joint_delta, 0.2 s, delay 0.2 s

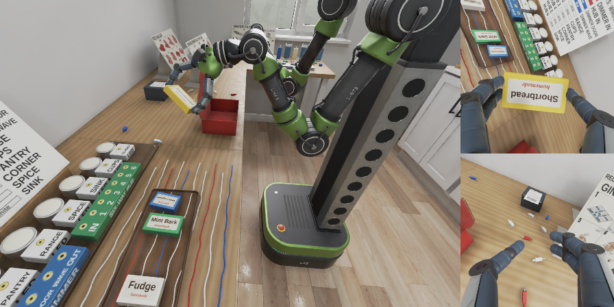R joints 38 11 123 59 -115 42, 554 -384 195, 85 3 -53, 26 -90 36, 40, tips 0 -29 146, 12 28 147, -12 28 146. L joints 0 12 135 3 -72 146, 604 255 268, 61 31 -73, 77 -45 46, 95, tips 0 53 145, 12 -58 146, -12 -60 147. Torso joints 550. Base. Camera 436 817 506, 3 -79 -62, -100 -7 4

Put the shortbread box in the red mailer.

R500500500500500500501t500500500i500500500m500500500 L349541554522445453485t500484500i500520501m500505501 B500500500
